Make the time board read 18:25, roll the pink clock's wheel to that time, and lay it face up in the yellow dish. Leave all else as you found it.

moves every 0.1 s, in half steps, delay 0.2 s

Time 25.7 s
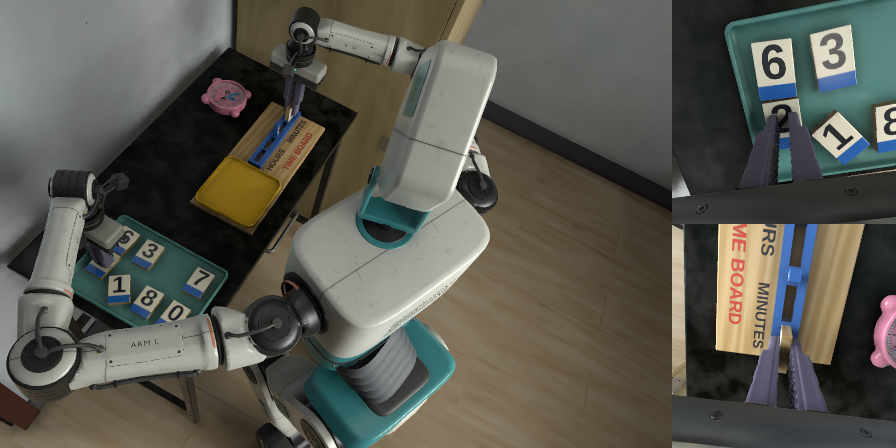C557 R519755493500600500410500544011e592689474 L426763378500600500588500453012e436693304

hold
hold
hold
L500500500500500500537
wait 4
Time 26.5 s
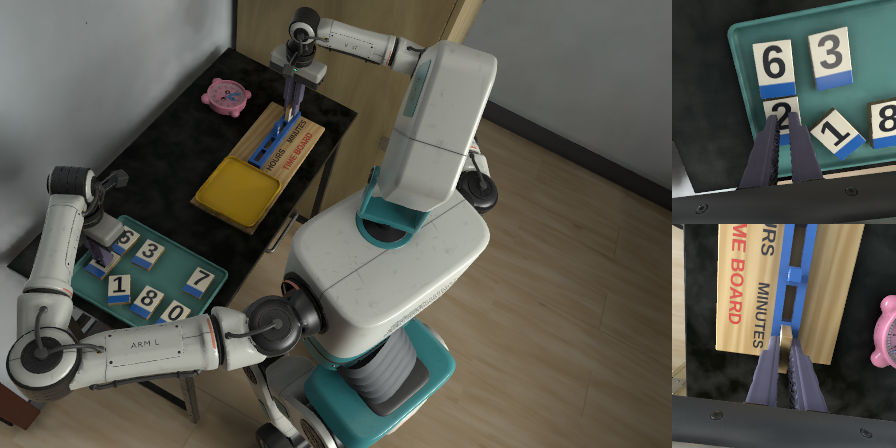C557 R519755493500600500410500544011e592689474 L426761378500600500588500453012e436692304

hold
hold
hold
hold
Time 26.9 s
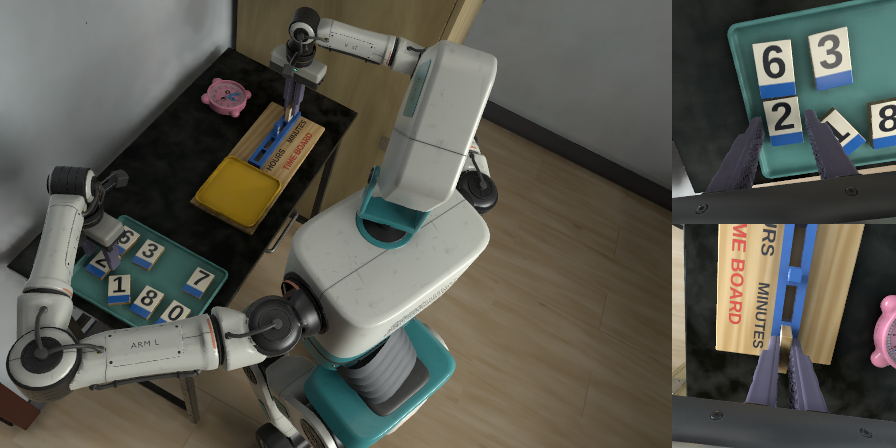C557 R519755493500600500410500544011e592689474 L426761378500600500588500453049e436692304

L498502501500498500500
L498510501
L500520500
L499522498
L499516498
L500510500
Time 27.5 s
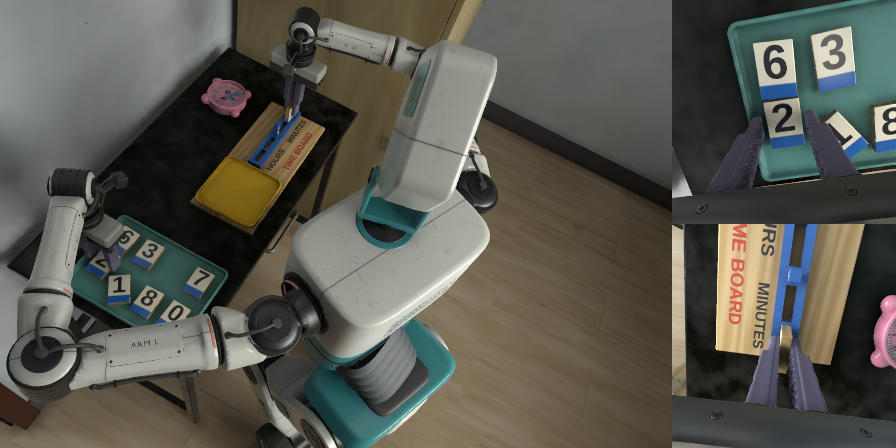C557 R519755493500600500410500544011e592689474 L426763378500600500588500453049e436693304

hold
L500502500
hold
hold
